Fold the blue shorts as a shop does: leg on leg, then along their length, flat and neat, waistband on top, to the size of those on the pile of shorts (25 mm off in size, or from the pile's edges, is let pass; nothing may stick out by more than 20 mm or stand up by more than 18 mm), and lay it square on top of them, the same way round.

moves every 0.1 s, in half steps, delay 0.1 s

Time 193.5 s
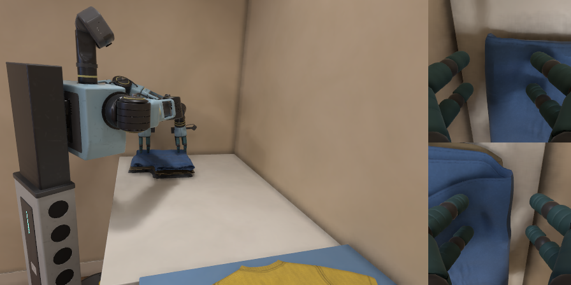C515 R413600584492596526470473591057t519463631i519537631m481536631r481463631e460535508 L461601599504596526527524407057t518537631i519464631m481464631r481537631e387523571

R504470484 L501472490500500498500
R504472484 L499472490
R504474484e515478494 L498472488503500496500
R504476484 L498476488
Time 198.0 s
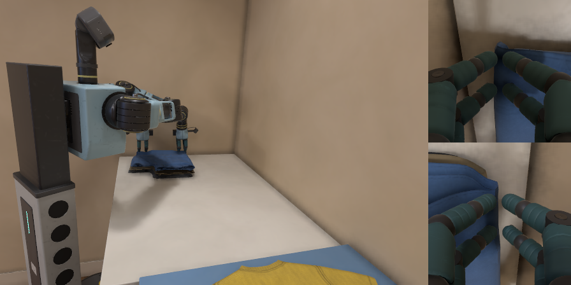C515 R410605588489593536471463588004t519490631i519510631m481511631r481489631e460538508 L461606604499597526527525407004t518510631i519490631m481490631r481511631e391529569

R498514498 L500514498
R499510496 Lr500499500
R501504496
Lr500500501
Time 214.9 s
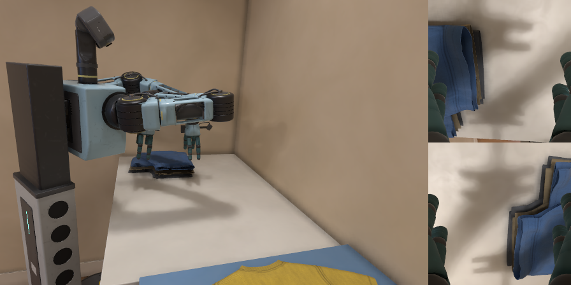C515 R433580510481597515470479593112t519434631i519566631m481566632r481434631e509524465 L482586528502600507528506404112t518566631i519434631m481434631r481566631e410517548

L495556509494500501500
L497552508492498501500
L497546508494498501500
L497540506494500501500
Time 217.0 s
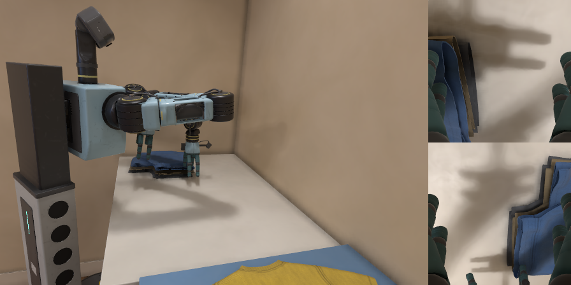C515 R433580510481597515469479593112t519434631i519566631m481566632r481434631e509524465 L482607530500600500529500404112t518566631i519434631m481434631r481566631e411530548

L496512499
L496512499
L496512499
L498514500
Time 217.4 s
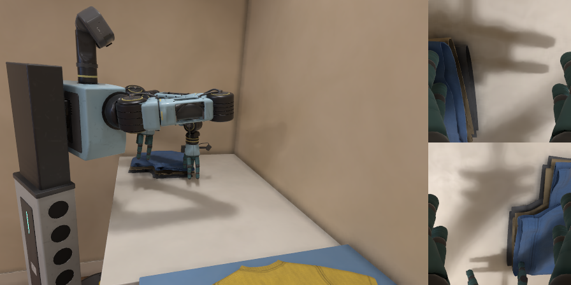C515 R433580510481597515470479593112t519434631i519566631m481566632r481434631e509524465 L482610530500600500529500404112t518566631i519434631m481434631r481566631e411532548

L498512500
L498508500
hold
hold
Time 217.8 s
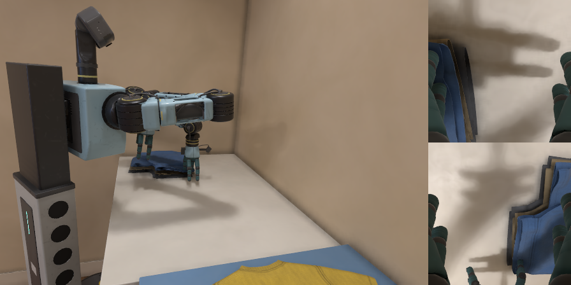C515 R433580510481597515469479593112t519434631i519566631m481566632r481434631e509524465 L482612530500600500529500404112t518566631i519434631m481434631r481566631e412533547

hold
L496502499i500500499
L496504499
Lm500501500
L498504500
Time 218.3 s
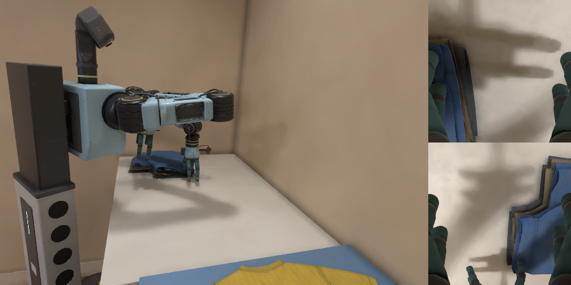C515 R433580510481597515470479593112t519434631i519566631m481566632r481434631e509524465 L482612530500600500529500404112t518566631i519434631m481433631r481566631e412533547

L498506500
L498506500
Li500500501
L498502502m500502501
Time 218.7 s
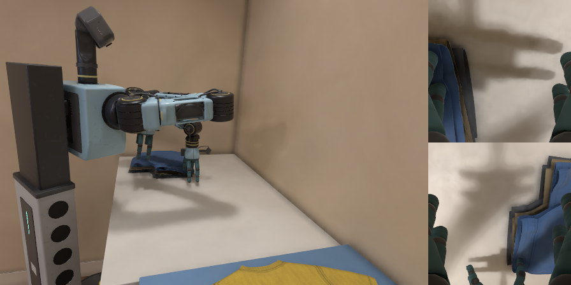C515 R433580510481597515470479593112t519434631i519566631m481566632r481434631e509524465 L482613530500600500529501404112t518566631i519433630m481433630r481566631e412534547

Li500501501
hold
hold
Lm500503501
hold
hold
Li500501501
hold
hold
Li500501500
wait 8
Lm500501501
Li500500499
hold
Lm500502501
hold
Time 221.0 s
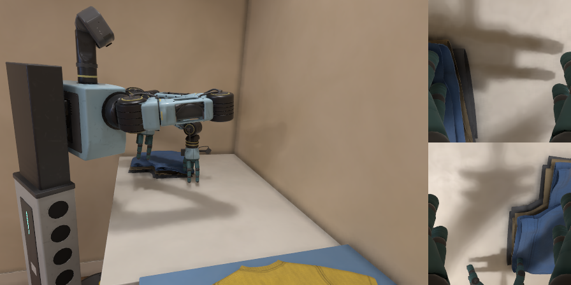C515 R433580510481597515470479593112t519434631i519566631m481566632r481434631e509524465 L482613530500600501529501404112t518566631i519434630m481434631r481566631e412534547

L498494500
L498484500i500500501
L498470500
L496462499
L496456499m500501500
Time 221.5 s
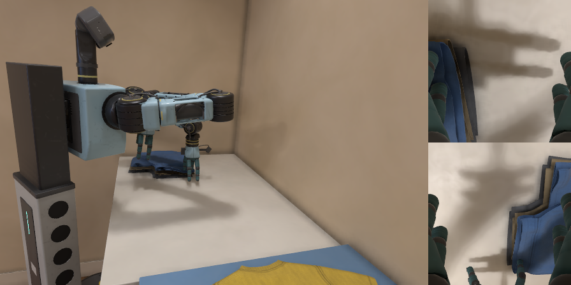C515 R433580510481597515470479593112t519434631i519566631m481566632r481434631e509524465 L482611530500600500529500404112t518566631i519434631m481435632r481566631e411533548

L498450500m500499499
L498448498502500498500
L496444497504500499500
L496444497506502499500
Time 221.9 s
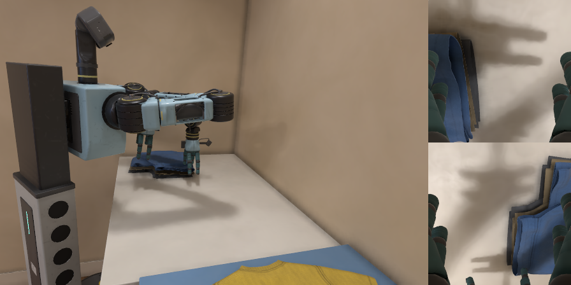C515 R433580510481597515469479593112t519434631i519566631m481566632r481434631e509524465 L482603530500600501529500404112t518566631i519434631m481435631r481566631e410528549

L497442495506502499500
L497442493507502497500
L497442492507500497500
L497444492506500499500
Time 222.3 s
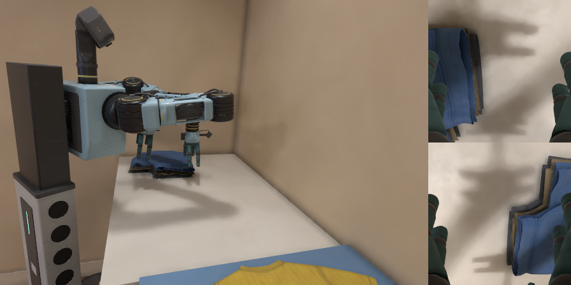C515 R433580510481597515470479593112t519434631i519566631m481566632r481434631e509524464 L482593530502600504528504404112t518566631i519434631m481434631r481566631e410522549

L497446490506500499500
L497448490506502499500e500468486
L497452490506502499500
L497456492506502499500
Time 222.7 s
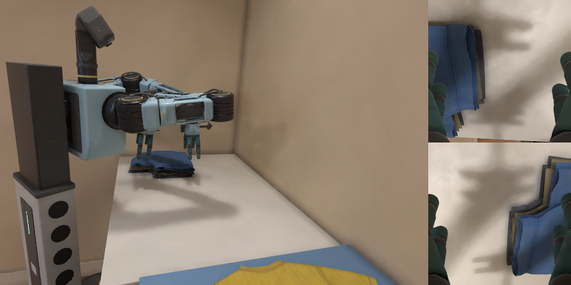C515 R433580510481597515470479593112t519434631i519566631m481566632r481434631e509524464 L482583528503600508528507404112t518566631i519434631m481434631r481566631e409516548

L497460492
L497470493502500498500
hold
hold
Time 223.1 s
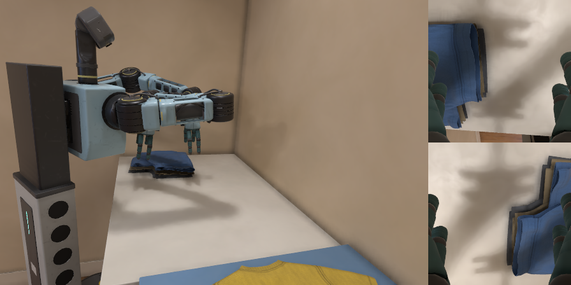C515 R433580510481597515470479593112t519434631i519566631m481566632r481434631e509524465 L482576527504599511527510404112t518566631i519434631m481434631r481566631e409512546

L496498499
hold
hold
hold
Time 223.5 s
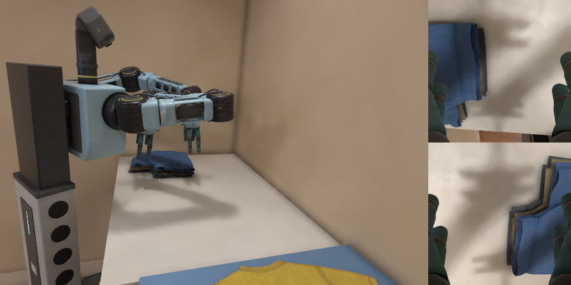C515 R433580510481597515470479593112t519434631i519566631m481566632r481434631e509524465 L482576527504599511527510404112t518566631i519434631m481434631r481566631e408511546

hold
hold
hold
hold
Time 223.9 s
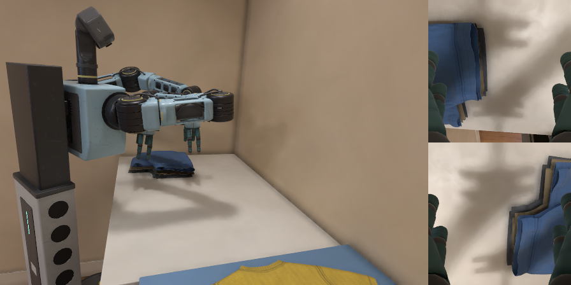C515 R433580510481597515470479593112t519434631i519566631m481566632r481434631e509524465 L482576527504599511527510404112t518566631i519434631m481434631r481566631e408511546

done
